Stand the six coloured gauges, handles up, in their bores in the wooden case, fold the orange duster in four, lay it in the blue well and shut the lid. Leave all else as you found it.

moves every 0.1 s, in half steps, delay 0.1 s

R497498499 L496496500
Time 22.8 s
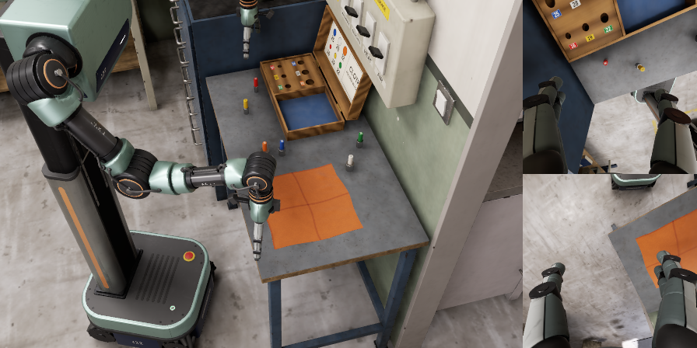C550 R489811462500600500519500598126t500425646i512574647m488574647e412769476 L478809660500600500481500402126t500575645i512426647m488426647e411712679

B505499500
B517496499
B532493498
B541491498
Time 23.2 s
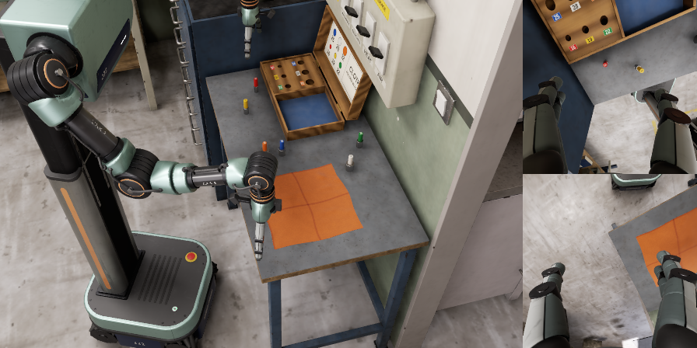C550 R491810461501600499519500598126t500425646i512574647m488574647e414769475 L481809659500600500481500402126t500575645i512426647m488426647e413712677

B543490498
R508506494 L508500494 B536492498
B521495498
hold
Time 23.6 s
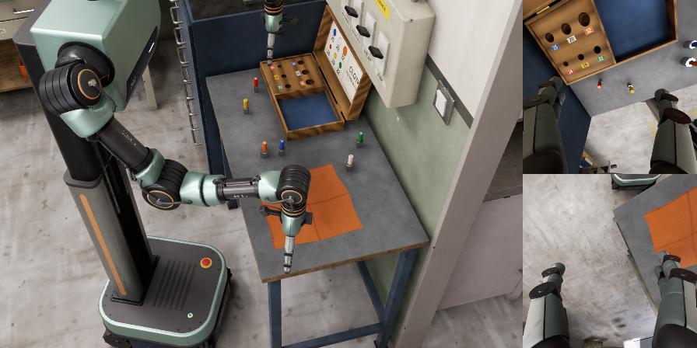C550 R509812452499600500520500598126t500425646i512574647m488574647e429769468 L500809650499600500480500402126t500575645i512426647m488426647e429713670

hold
hold
hold
hold
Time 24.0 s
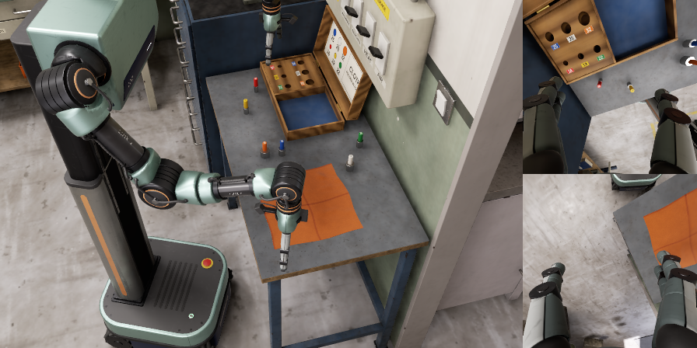C550 R505810454501600500520500598126t500425646i512574647m488574647e429769468 L497809652500600500480500402126t500575645i512426647m488426647e431711670

hold
hold
hold
hold
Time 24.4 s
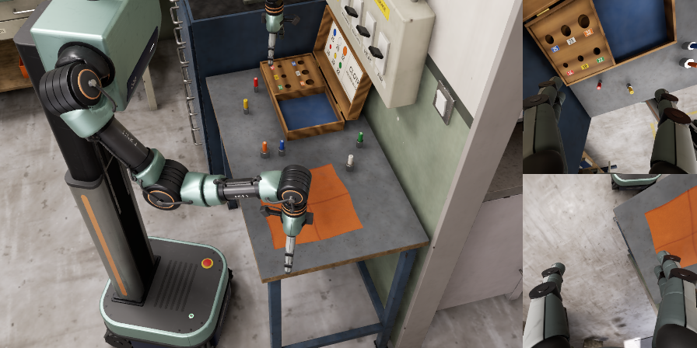C550 R508811452499600500520500598126t500425646i512574647m488574647e431769468 L499809650499600500480500402126t500575645i512426647m488426647e431713670

hold
R497498499
R501508497e504506498 L499504498e497514499
R503522496e504520498 L501518497e497528499
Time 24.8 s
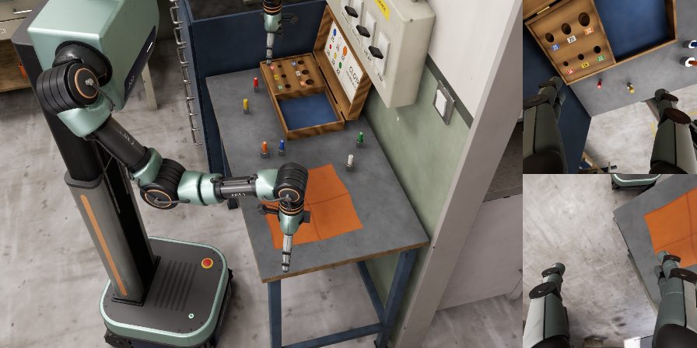C550 R507811453500600500520500598126t500425646i512574647m488574647e430769468 L498809651500600500480500402126t500575645i512426647m488426647e431712670

R498536496e502536499 L498534496e497542499
R496546497e500544500 L496546500e490566498
R496552500e500544500 L496552500e484584494
R496550500e501544502 L496550500e487578495
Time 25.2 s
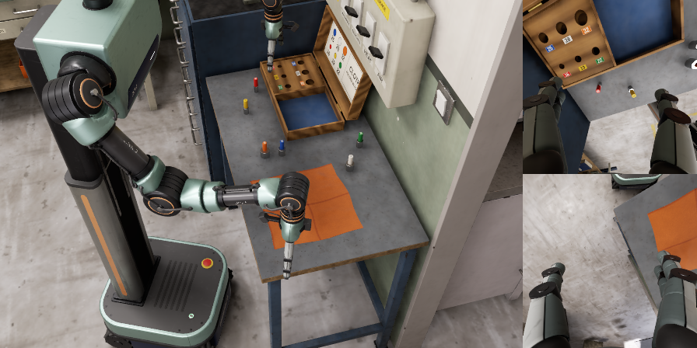C550 R507819452500600500520500598126t500425646i512574647m488574647e430775468 L499818651500600500480500402126t500575645i512426647m488426647e430721670

R497546499e503544501 L496542500e496556497
R499542498e502542499 L497540499e500546500
R499542498e502542499 L496540497e499550498
R499540498e502542499 L496540497e497550499
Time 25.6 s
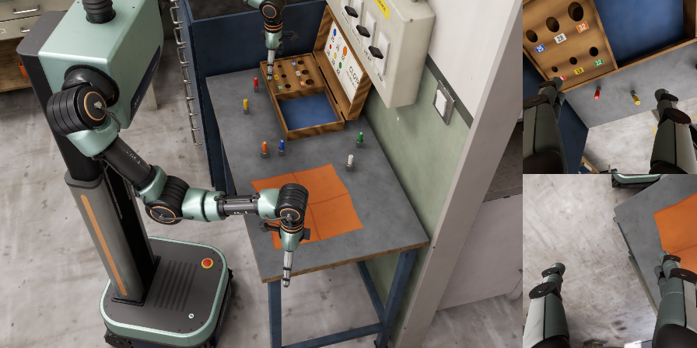C550 R507829453500600500520500598126t500425646i512574647m488574647e430785468 L498827651500600500480500402126t500575645i512426647m488426647e429733669

R497540499e502542499 L496538497e502540499
R497540499e502542499 L497536499e503540501
R497542499e502544499 L496540500e500546500
R497538499e502542499 L497536499e503540501
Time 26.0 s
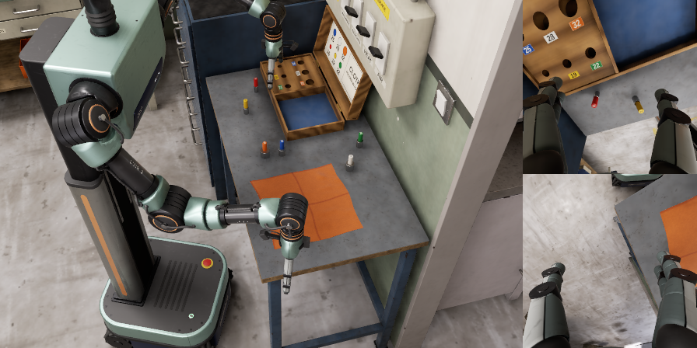C550 R507838453500600500520500598126t500425646i512574647m488574647e430794468 L498836651500600500480500402126t500575645i512426647m488426647e429742669

R497530499e504542500 L497530499e515508504
R497514499e504526500 L497514499e515494504
Le504496500
hold
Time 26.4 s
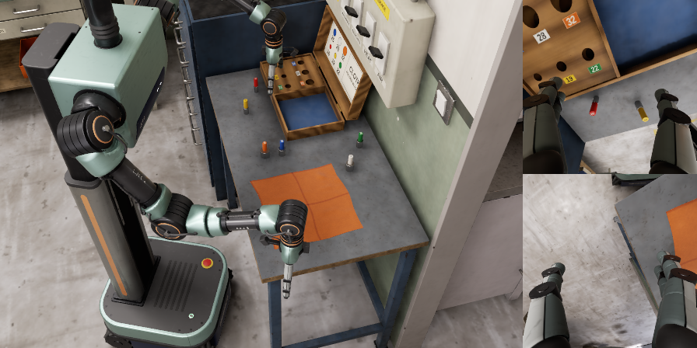C550 R507844453500600500520500598126t500425646i512574647m488574647e430802468 L499842651500600500480500402126t500575645i512426647m488426647e431745670

R496500497 L493496499
hold
Rt500501500i500499500m500499500 Lt500499500i500501500m500501500
R496498502501510497500t500509500i500491500m500491500 L502496490499512498500t500491500i500509500m500509500
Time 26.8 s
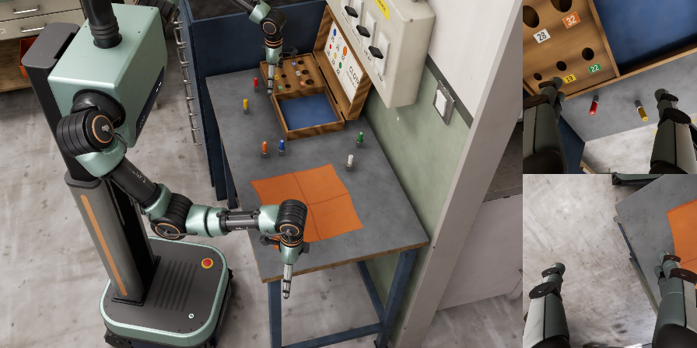C550 R507843453500600500520500598126t500425646i512574647m488574647e430802468 L498842651500600500480500402126t500575645i512426647m488426647e431745670

R492496506504528494500t500512500i500488500m500488500 L510496480497534495500t500488500i500512500m500512500
R484494512507552492500t500511499i500489499m500489499 L524496462495560489500t500489500i500511500m500511500
R477490516511572490500t500508499i500490499m500490499 L537496448494582483500t500492500i500511500m500511500
R474486519514584488500t500506500i500489500m500489500 L554496438498594477500t500494500i500511500m500511500
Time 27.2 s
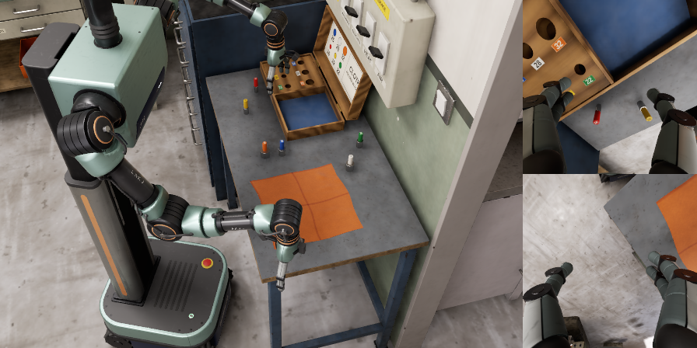C550 R505843454504600503543496590105t500438645i512560647m488560647e428803468 L502841645504600497453499412106t500562646i512439647m488439647e429752669

R472484520516588488500t500506500i500488500m500488500 L567496436503598474500t500494500i500511500m500511500
R471482523520586490500t500506500i500488500m500488500 L573494435506596475500t500494500i500511500m500511500
R469480524522586491500t500507500i500488500m500488500 L579496435510596475500t500493500i500511500m500511500
R469476524523582493500t500508500i500488500m500488500 L578496433513590476500t500492500i500511500m500511500
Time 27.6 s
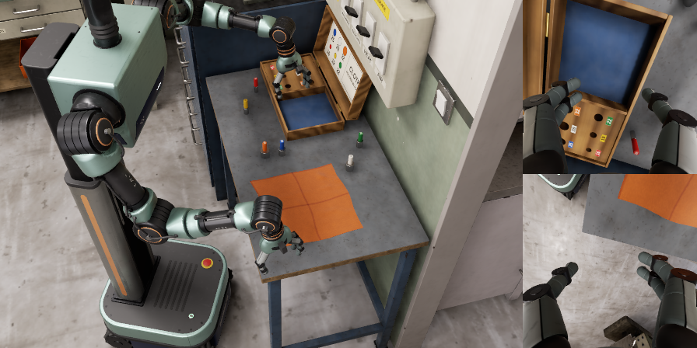C550 R500839459516598509586482548083t500446646i512546646m488546646e418808469 L517841633517598491408512462085t500555646i512453647m488453647e429775659

R466474526527584496500t500509500i500488500m500488500 L582496426515590477500t500492500i500512500m500512500
R469476524527572496500t500509500i500489500m500489500 L581496420519588480500t500491500i500512500m500512500
R474480519521556498500t500509500i500495500m500495500 L580498409521590483500t500491500i500506500m500506500
R483488511513534500500t500509500i500496500m500496500 L576500400522588487500t500491500i500505500m500505500
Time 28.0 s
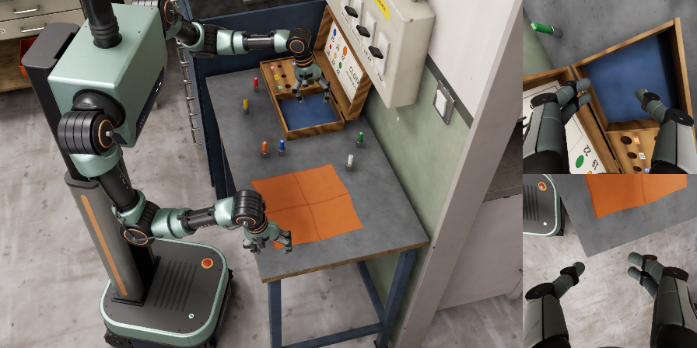C550 R494834465526596515597475493059t500456646i512532647m488532647e408810469 L535841618525596488407527525061t500544646i512467647m488467647e440792639

R491494504507516501500t500511500 L573500391522590489500t500489500i500504500m500504500
Rt500507499i500493499m500493499 L563498382523592493500t500499499i500502499m500502499
Rt500503500i500499500m500499500 L552496379524590495500t500491498i500509498m500509498
Rt500506499i500496499m500496499 L541492371523592498500t500495500i500501500m500501500
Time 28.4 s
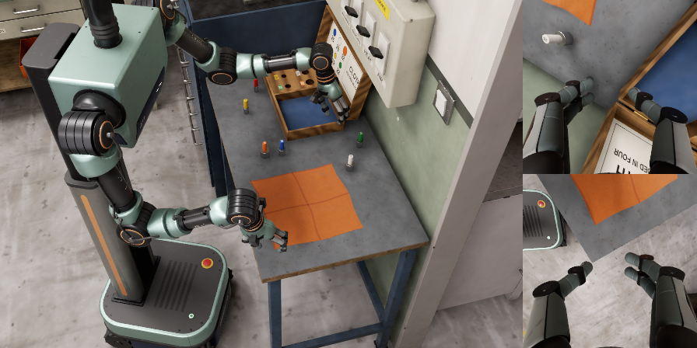C550 R493833466527595516595476481044t500467645i512528646m488528646e406811470 L550841595522597488443523579049t500536646i512471646m488471646e457797613

Rt500502500i500502500m500502500 L531490367524594499500t500495500
L520488381522584500500t500494499i500503500m500503500
L509490409517564503500t500499500i500499500m500499500
L500494446510540502500i500498500m500498500
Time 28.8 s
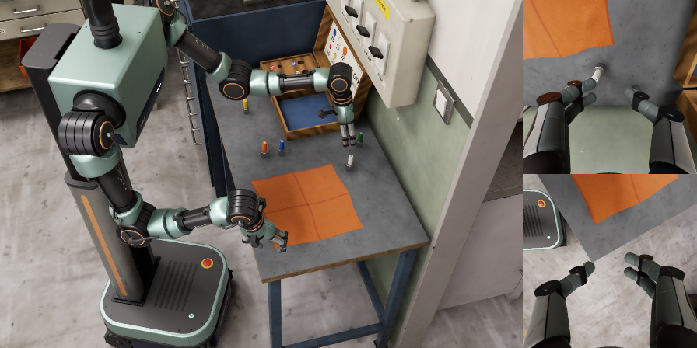C550 R493833465527595516595476481042t500469645i512529646m488529646e406811470 L556840570515599492499508600037t500528645i512474646m488474646e468792589

L498496479504518500500
hold
Lt500501500
hold
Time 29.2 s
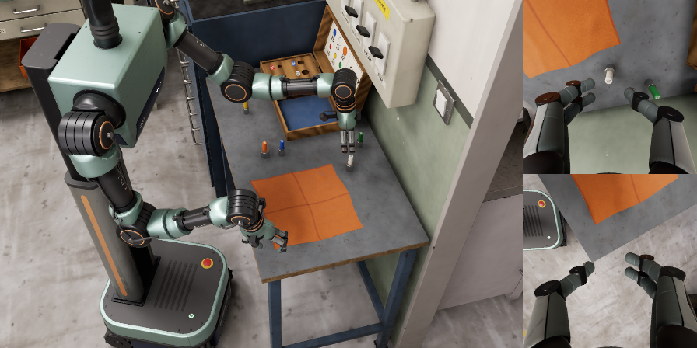C550 R493833466527595516595476481043t500469645i512529646m488529646e406811469 L557839565513599493512505599041t500529645i512471646m488471646e471789583

hold
hold
L496498502
R497496499
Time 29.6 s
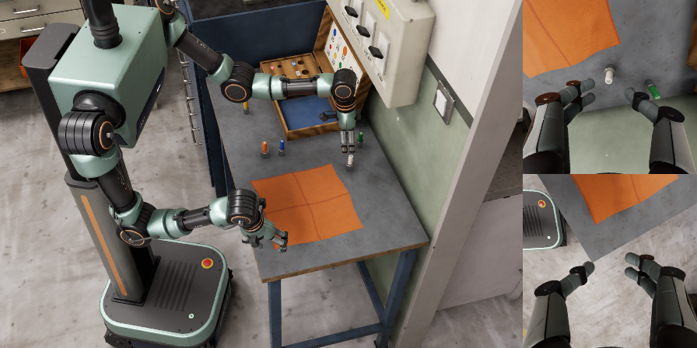C550 R493833465527595516595476481043t500469645i512529646m488529646e406811469 L557839565513599493512505599042t500530645i512471646m488471646e471789583

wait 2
L497496499
L497500499t500495500i500505500m500505500
L499510498
L502522499t500495500i500505500m500505500
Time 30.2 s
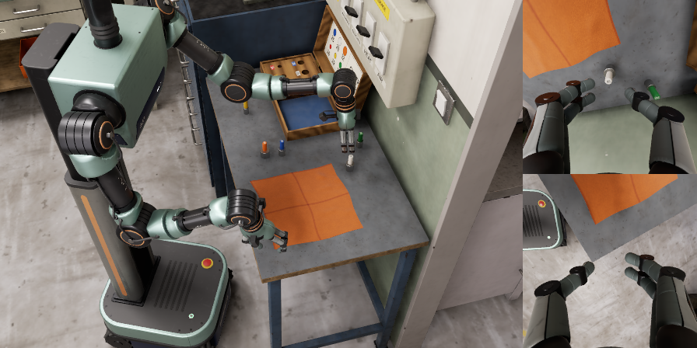C550 R493833465527595516595476481043t500469645i512529646m488529646e406811469 L557839565513599493512505599040t500529645i512472646m488472646e470789583

L504528498t500495500i500505500m500505500
L505532497t500496500i500505500m500505500
L505532496t500496500i500505500m500505500
L504530498500500500500t500496500i500505500m500505500
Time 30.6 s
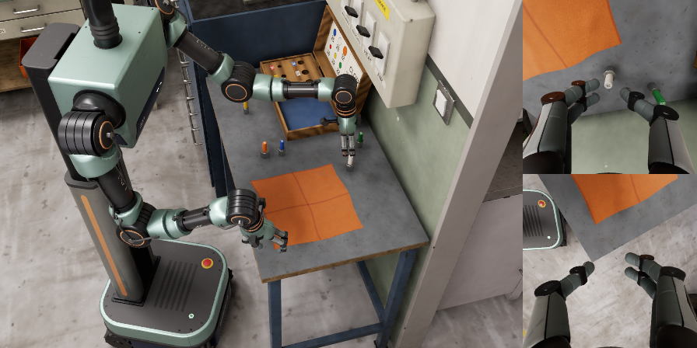C550 R493833465527595516595476481043t500469645i512529646m488529646e406811469 L558845565513599493512505599027t500522645i512478646m488478646e471788583

L502528499t500496500i500505500m500505500
L500524500t500496500i500505500m500505500
L500522500t500496500i500505500m500505500
L500516500t500496500i500505500m500505500
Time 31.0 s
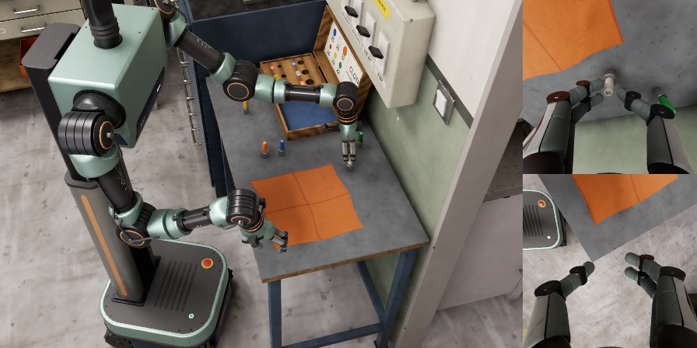C550 R493833465527595516595476481043t500469645i512529646m488529646e406811469 L558852564513599493512505599017t500518645i512484646m488484646e473787583

L498508501t500496500i500505500m500505500
Lt500496500i500505500m500505500
Lt500496500i500505500m500501500
Lt500501500i500505500
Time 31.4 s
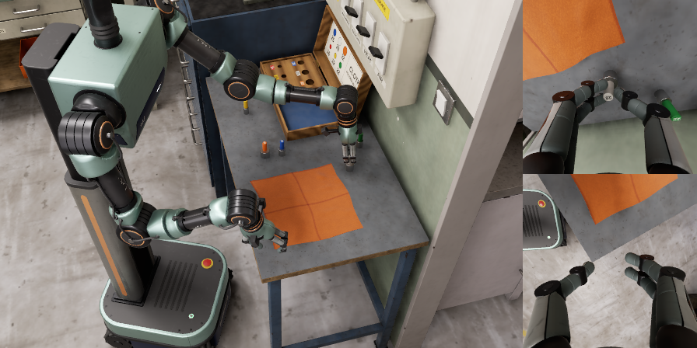C550 R493833465527595516595476481043t500469645i512529646m488529646e406811469 L559854564513599493512505599007t500513645i512490647m488489647e473786582

Lt500498499i500502499m500504499
Lt500494497i500503498m500507497
L498498501t500491497i500503498m500508497
hold
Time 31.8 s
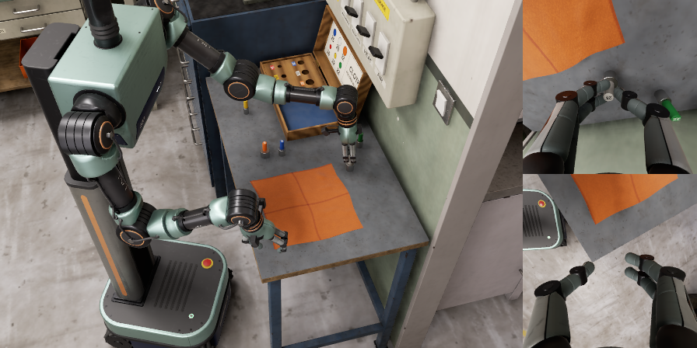C550 R493833465527595516595476481043t500469645i512529646m488529646e406811469 L559854564513599493512505599005t500513645i512492646m488490647e473786582

hold
Li500503499
L498494501t500493497m500508497
L496486500
L493468499
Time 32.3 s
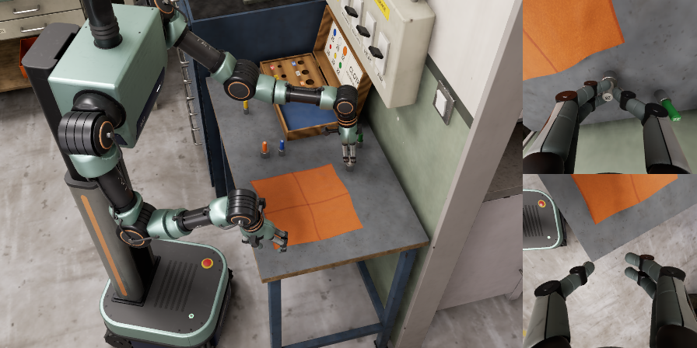C550 R493833465527595516595476481043t500469645i512529646m488529646e406811469 L559854564513599493512505599003t500511645i512493646m488490647e473786582

L483452497
L468436493500496500500t500492497i500504499m500509497
L453430494500494500500t500491496i500504498m500510496
L446428504500490500500t500490496i500505498m500511496
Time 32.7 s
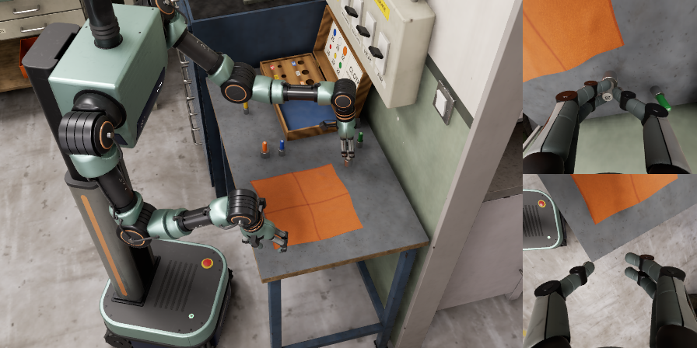C550 R493833465527595516595476481043t500469645i512529646m488529646e406811469 L556846564513599493511505599003t500511645i512494646m488490647e470790583

L448438521501488502500
L456454546501484502500i500504499
L464472571500480500500i500503499
L467484596500476500500
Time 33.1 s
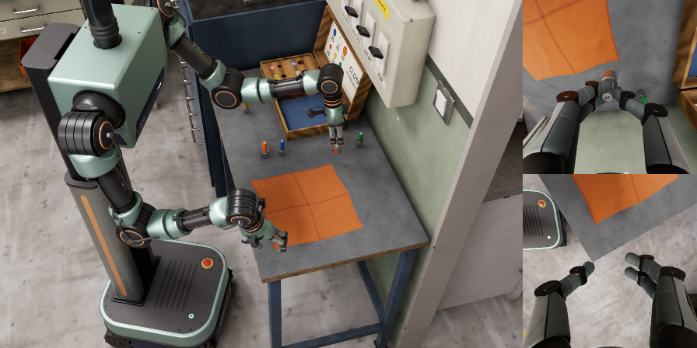C550 R493833465527595516595476481043t500469645i512529646m488529646e406811469 L546833567514599495502505600001t500511645i512495646m488490647e462796585

L468488612500474500500
R498498501 L468490620500472500500
L468492620500472500500
L467492623501472502500
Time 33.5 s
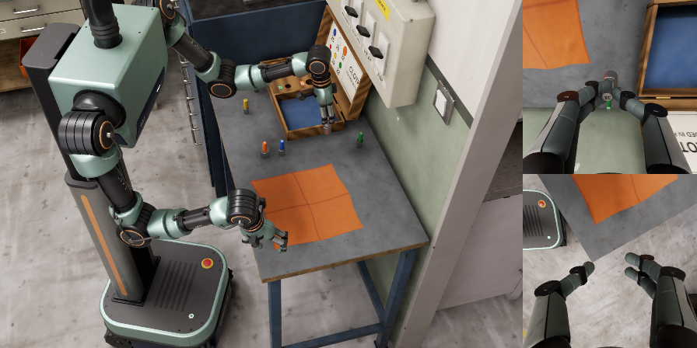C550 R493833465527595516595476481043t500469645i512529646m488529646e406811469 L539831589515599497484505599001t500511645i512495646m488490647e456800604

L466490621501472502500
L466490621500470500500
L467490619500470500500
L465490624500470500500m500512495
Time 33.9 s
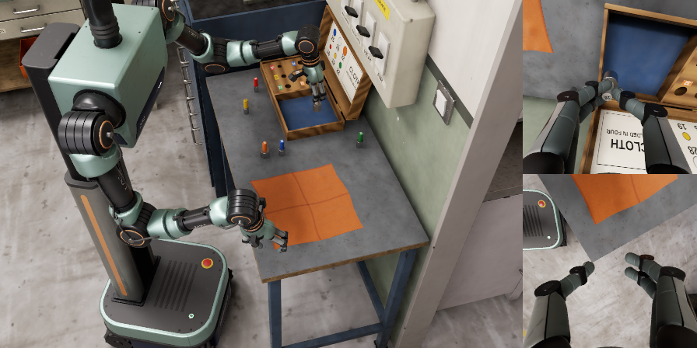C550 R493833465527595516595476481043t500469645i512529646m488529646e406811469 L532830614515599501464505593001t500511645i512495646m488490647e449795629

L466490621500472500500
L466490621500472500500
L466490621500472500500
L466488621500472500500
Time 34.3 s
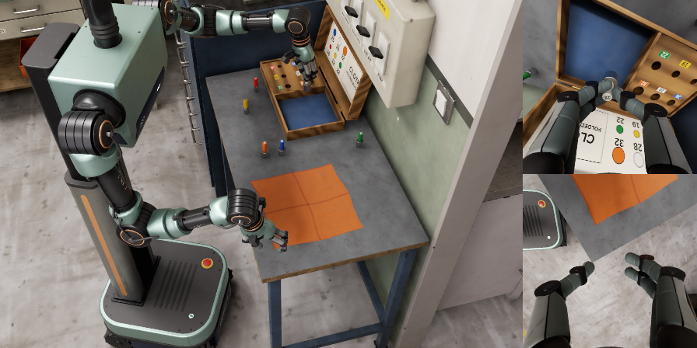C550 R493833466527595516595476481043t500469645i512529646m488529646e406811469 L525829640514599503446505584001t500511645i512495646m488490647e439779653

L468488620500472500500
L474490606500474500500
L484492595502476499500
L506498577502480499500
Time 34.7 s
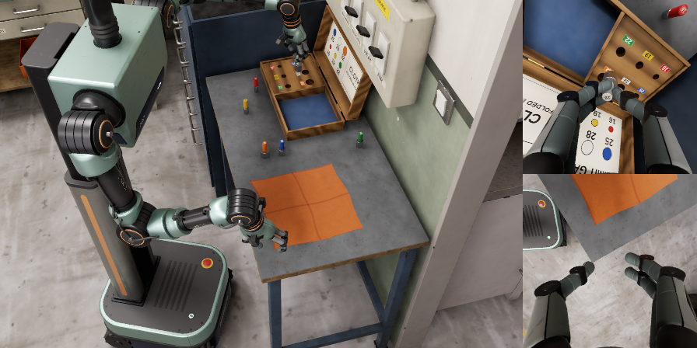C550 R493833466527595516595476481043t500469645i512529646m488529646e406811469 L519827664513599506430505571001t500511645i512495646m488490647e433755667

L528504562500482500500
L541512538500486500500
L544514521500490500500
L531508505
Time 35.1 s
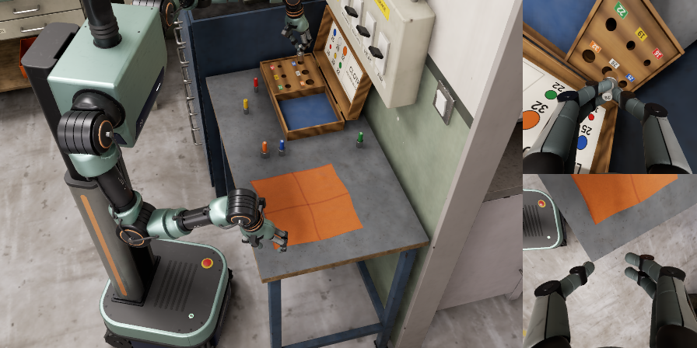C550 R493833466527595516595476481043t500469645i512529646m488529646e406811469 L523829678512599507421505562001t500511645i512495646m488490647e437763663

hold
Li500502499
L495496498502500499500
hold
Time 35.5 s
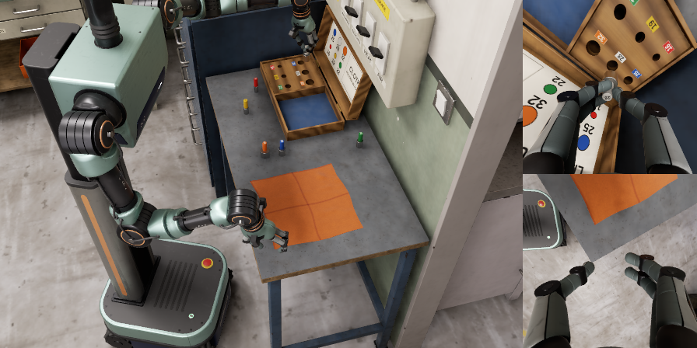C550 R493833465527595516595476481043t500469645i512529646m488529646e406811469 L528830679512599508420505560001t500511645i512495646m488490647e442769658

hold
L496516497
L496538500
L494552501
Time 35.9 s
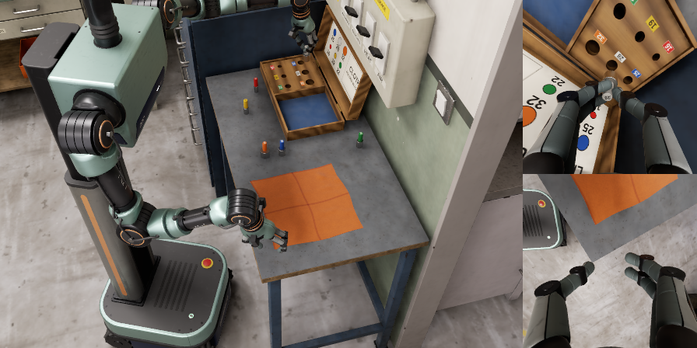C550 R493833466527595516595476481043t500469645i512529646m488529646e406811469 L528831679512599508420505560001t500511645i512495646m488490647e442769658

L496548500
L496532500
hold
hold
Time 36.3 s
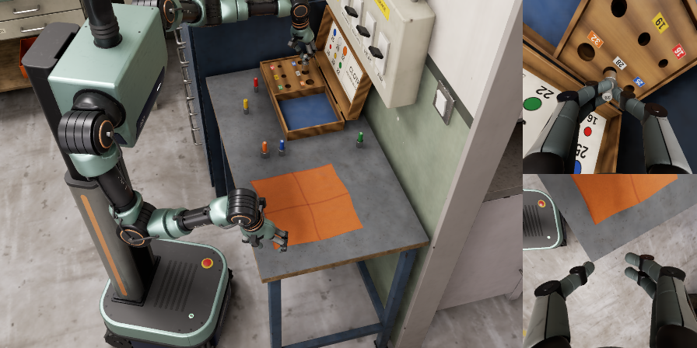C550 R493833466527595516595476481043t500469645i512529646m488529646e406811469 L527842679512599508420505560001t500511645i512495646m488490647e443774654

Lm500513494
hold
hold
hold
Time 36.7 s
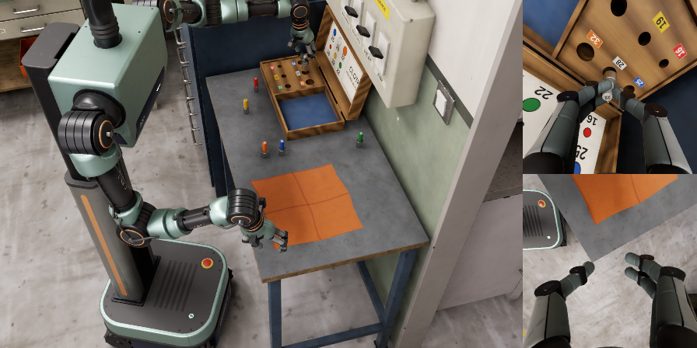C550 R493833466527595516595476481043t500469645i512529646m488529646e406811469 L527842679512599508420505560001t500511645i512495646m488490647e443774654

L498494496i500501500
hold
hold
hold
L497502499496500500500
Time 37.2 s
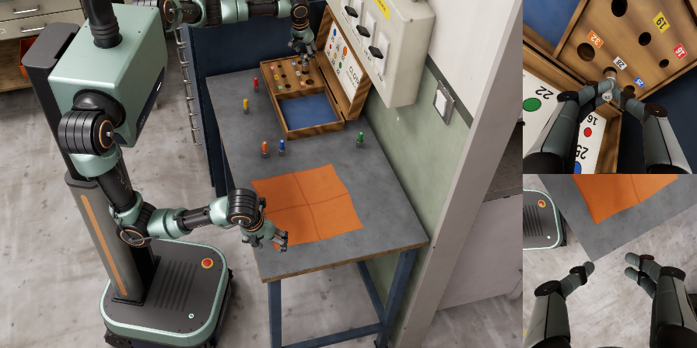C550 R493833466527595516595476481043t500469645i512529646m488529646e406811469 L527842679512599508420505560002t500511645i512494646m488490647e443774654

L497508499492500502500
L496510497
L498506496
L497506499
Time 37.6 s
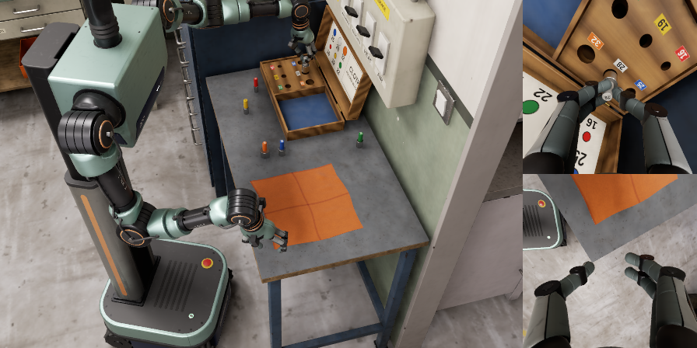C550 R493833466527595516595476481043t500469645i512529646m488529646e406811469 L527844679511599504420507560002t500511645i512494646m488490647e445775653

L497506499
L497514499
L497518499
L496522497
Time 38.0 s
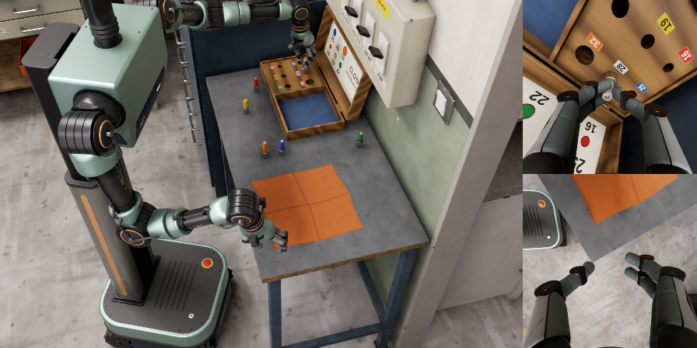C550 R493833466527595516595476481043t500469645i512529646m488529646e406811469 L527846679511599504420507560002t500511645i512494646m488490647e445776652

L497520499
L497514499
L496506497
L497500499
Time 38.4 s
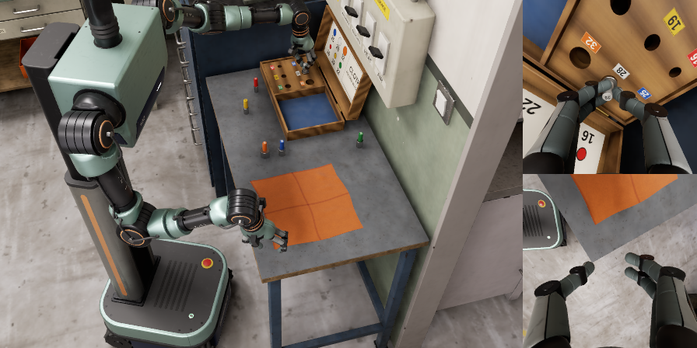C550 R493833466527595516595476481043t500469645i512529646m488529646e406811469 L527851679511599504420506560002t500511645i512494646m488490647e447778650

hold
hold
L497498499t500492497m500510496
Lt500497499i500501500m500503499
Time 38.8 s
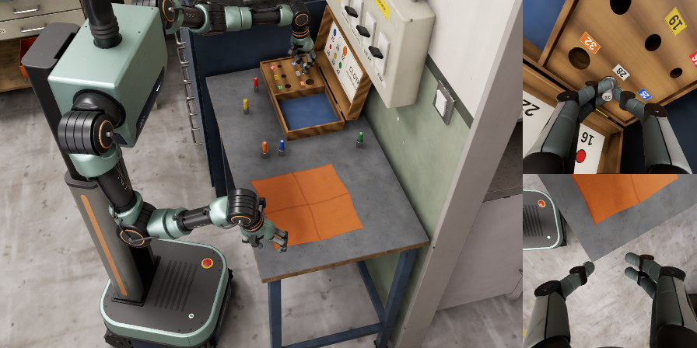C550 R493833466527595516595476481043t500469645i512529646m488529646e406811469 L527852679511599504420506560002t500511645i512494646m488490647e447778650

Lt500501500i500499500m500499500
Lt500502500i500497500m500498500
L497496499t500503500i500496500m500497500
L498492496t500504500i500495500m500496500
L496476493500502500500t500512500i500483500m500488499
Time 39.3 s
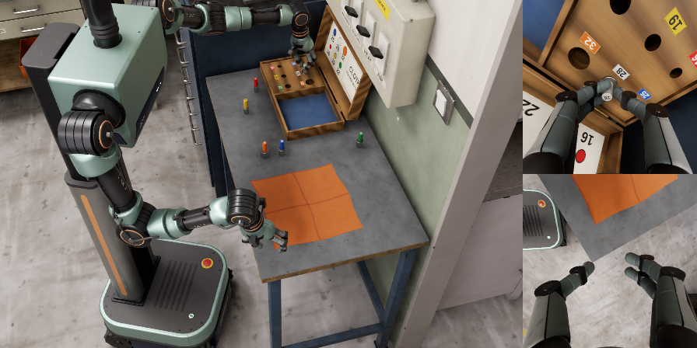C550 R493833466527595516595476481043t500469645i512529646m488529646e406811469 L527852679511599504420506560006t500513645i512493646m488487647e447778650

L493458486500504500500t500510500i500481500m500488499
L486450471500508500500i500488501m500493500
L487454455499514498500i500497501m500498500
L499466443499522498500m500501500
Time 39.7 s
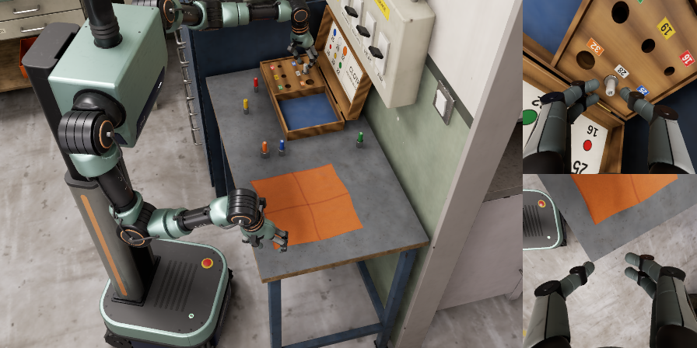C550 R493833466527595516595476481043t500469645i512529646m488529646e406811469 L526845676512599504422506562030t500524645i512476646m488476647e443776653

L515478435500530500500
L537488417500542500500
L551496404502550499500
L550498389501558497500
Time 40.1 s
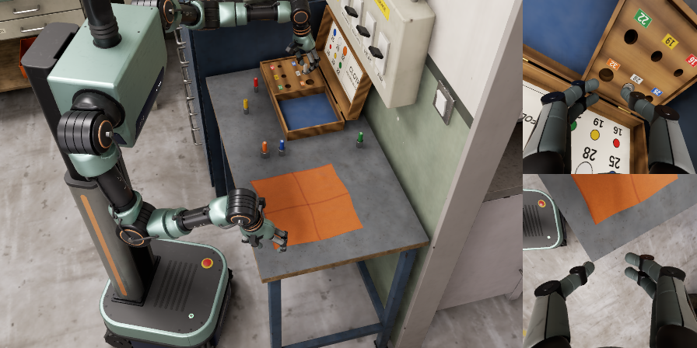C550 R493833466527595516595476481043t500469645i512529646m488529646e406811469 L529840663513599502436507577030t500524645i512477647m488477647e443778652

L533496386501560497500
L503496383501558497500
L472496384502552499500
L440498396500544500500
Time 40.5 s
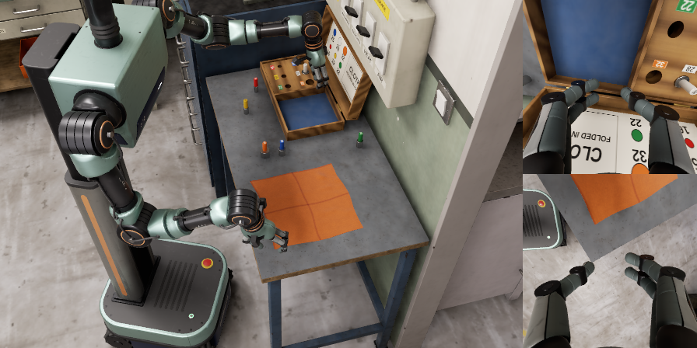C550 R493833465527595516595476481043t500469645i512529646m488529646e406811469 L537840640514599497473507596030t500524645i512477647m488477647e449786640

L420498405500538500500
L407500410499534498500
L404498413499532498500
L401498412500532500500
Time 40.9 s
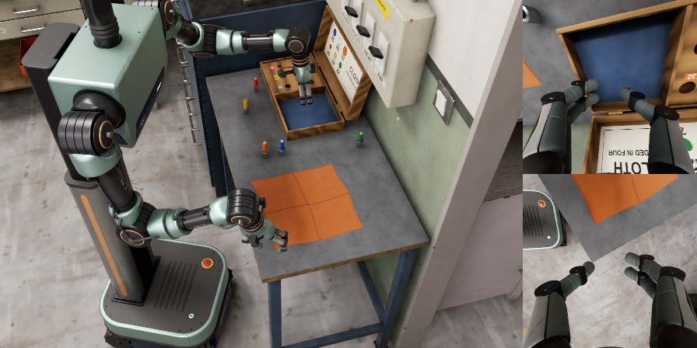C550 R493833466527595516595476481043t500469645i512529646m488529646e406811469 L523840619514599494502506600030t500524645i512477647m488477647e438793640

L403498411498530501500
L404500413498530501500
L408500416500530500500
L418508418500530500500
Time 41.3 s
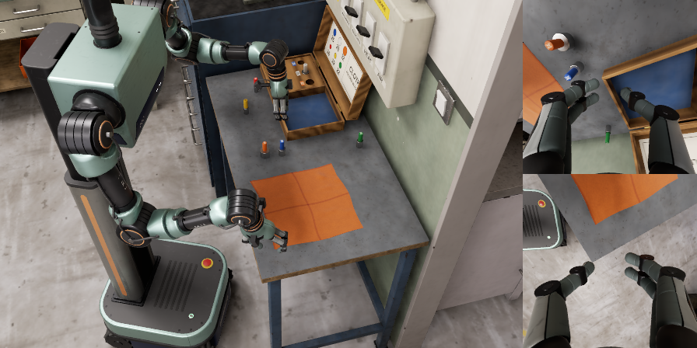C550 R493833465527595516595476481043t500469645i512529646m488529646e406811469 L504840601513599491524506597030t500524645i512477647m488477647e425799637

L428516422500526500500
L448524434501520502500
L469526451501516502500
L484518472
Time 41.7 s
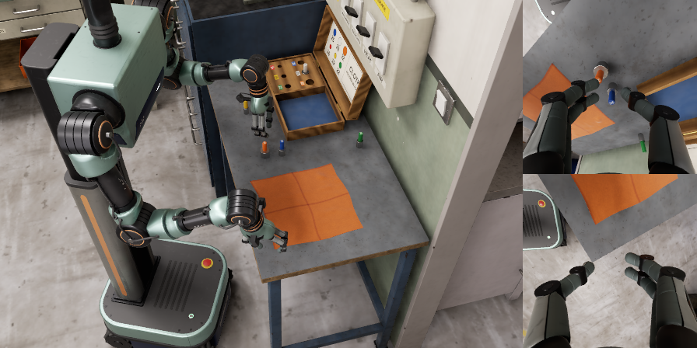C550 R493833465527595516595476481043t500469645i512529646m488529646e406811469 L490843585511599489541505591030t500524645i512477647m488477647e412808618

hold
hold
hold
hold
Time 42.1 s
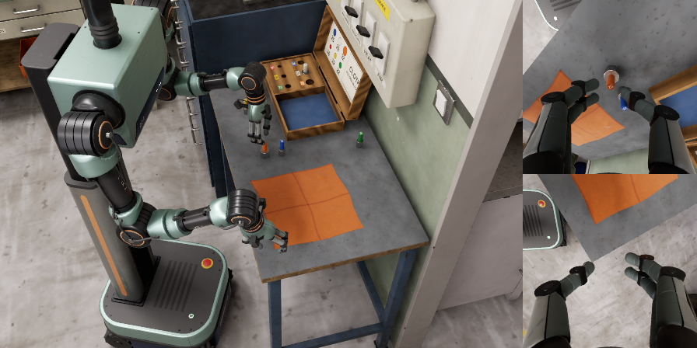C550 R493833465527595516595476481043t500469645i512529646m488529646e406811469 L488846582510599489545505589030t500524645i512477647m488477647e409810611

hold
L499500498
L500500500
L500500500
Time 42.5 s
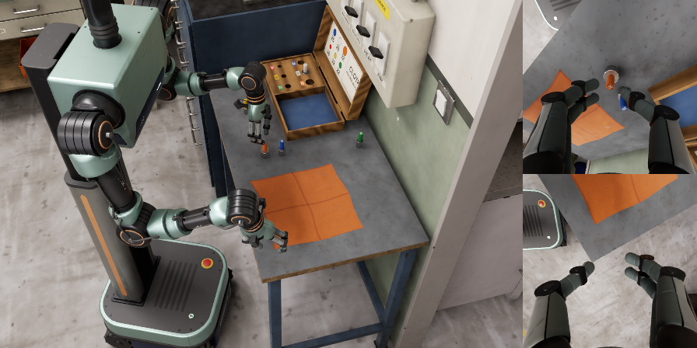C550 R493833465527595516595476481043t500469645i512529646m488529646e406811469 L488846582510599489545505589030t500524645i512477647m488477647e409810611

hold
hold
hold
L500510500t500495500i500505500m500505500
L501522502
